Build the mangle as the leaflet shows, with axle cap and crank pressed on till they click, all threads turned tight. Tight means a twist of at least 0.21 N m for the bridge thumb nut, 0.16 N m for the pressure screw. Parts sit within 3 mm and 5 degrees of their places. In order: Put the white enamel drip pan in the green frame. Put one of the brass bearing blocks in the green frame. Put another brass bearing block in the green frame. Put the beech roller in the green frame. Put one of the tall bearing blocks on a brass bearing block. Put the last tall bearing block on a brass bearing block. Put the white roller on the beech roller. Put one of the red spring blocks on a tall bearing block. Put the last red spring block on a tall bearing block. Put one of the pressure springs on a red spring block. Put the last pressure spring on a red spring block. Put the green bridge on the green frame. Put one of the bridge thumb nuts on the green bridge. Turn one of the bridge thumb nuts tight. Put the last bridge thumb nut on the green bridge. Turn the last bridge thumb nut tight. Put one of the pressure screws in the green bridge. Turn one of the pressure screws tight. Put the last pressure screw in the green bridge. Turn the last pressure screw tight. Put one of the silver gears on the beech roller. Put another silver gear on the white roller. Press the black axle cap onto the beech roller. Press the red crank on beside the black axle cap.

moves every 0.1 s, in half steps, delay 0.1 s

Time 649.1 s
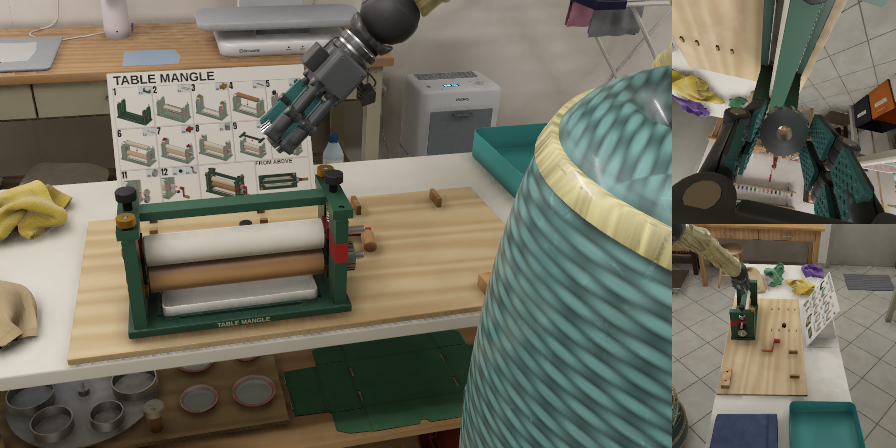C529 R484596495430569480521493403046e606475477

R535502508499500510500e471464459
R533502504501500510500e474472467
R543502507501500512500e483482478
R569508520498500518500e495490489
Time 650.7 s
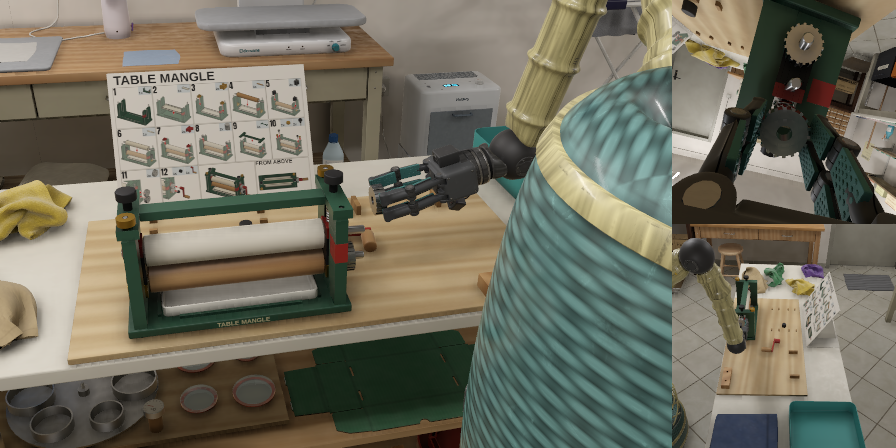C529 R524632506406523475525500403046e603499501

R517562506
R510532501
hold
R497496492
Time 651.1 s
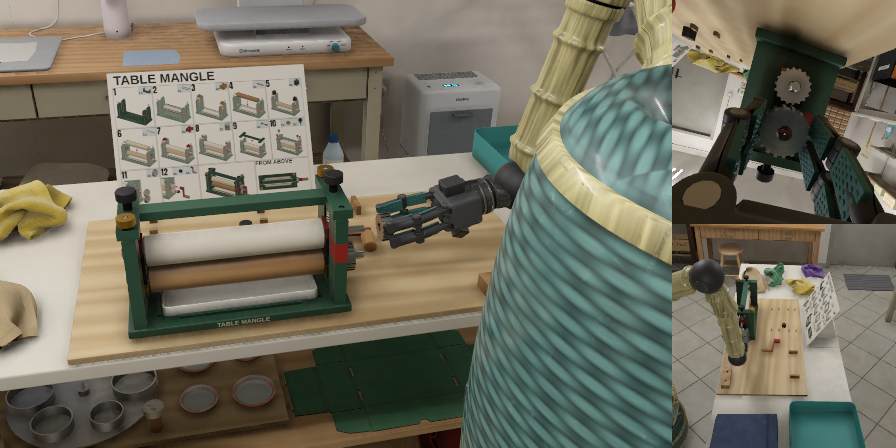C529 R528643508405521475525500403046e608514509

hold
hold
hold
R500500500
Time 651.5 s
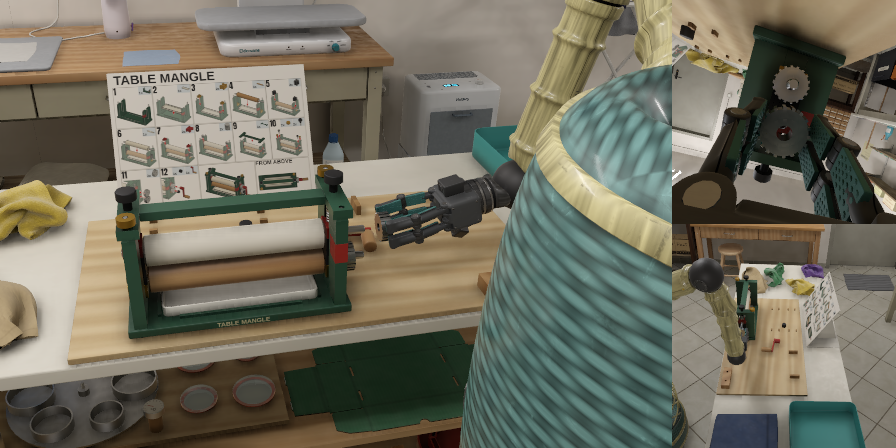C529 R527642507405522475525500403046e608513509

hold
R502502504498500502500
R500498500
hold
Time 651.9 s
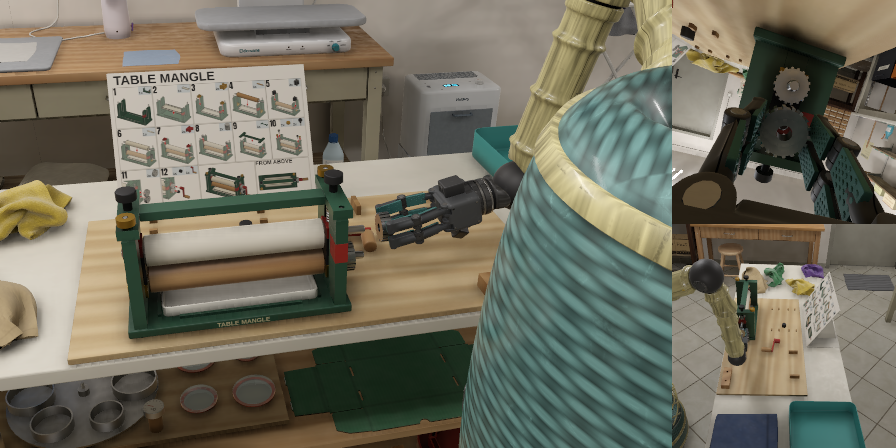C529 R527643507405521475525499403046e608514509

hold
R481496490500500504500
R464498486501498506500
R465500490501498506500
